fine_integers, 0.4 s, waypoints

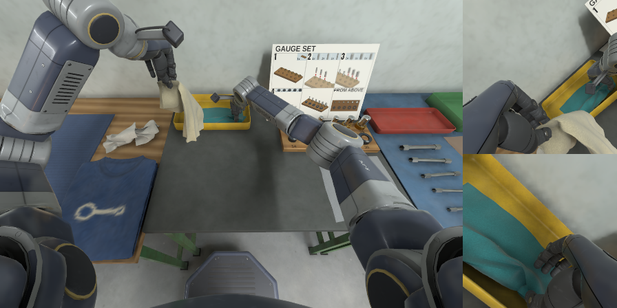R 708 -16 31, -1 0 -100, 99 14 -1, 34, tips 15 22 124, 21 72 125, 4 72 125, -13 73 122, -28 75 109. L 539 163 311, 15 0 -99, -98 14 -15, 0, tips 16 -36 125, 22 -50 126, 3 -51 125, -13 -47 122, -28 -49 109. Base. Head 0 54. Camera 108 1 582, 58 0 -82, 0 -100 0
70782,-1582,3090,-20537,-23676,24,3428,1530,2245,12401,2113,7179,12507,416,7168,12536,-1289,7267,12155,-2753,7506,10937,53857,16296,31123,-19872,22830,-1509,0,1605,-3623,12469,2192,-5029,12559,341,-5128,12515,-1274,-4674,12184,-2790,-4852,10948,0,0,0,9,9498

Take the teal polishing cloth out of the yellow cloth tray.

70725,-1610,2200,-20543,-23691,10,3509,1540,2173,12413,2110,7285,12550,415,7178,12542,-1292,7259,12158,-2746,7490,10937,53857,16302,31125,-19874,22830,-1509,0,1672,-5595,11724,2000,-3875,12072,406,-4673,12292,-1269,-4661,12178,-2781,-4849,10948,1,0,0,6,9496
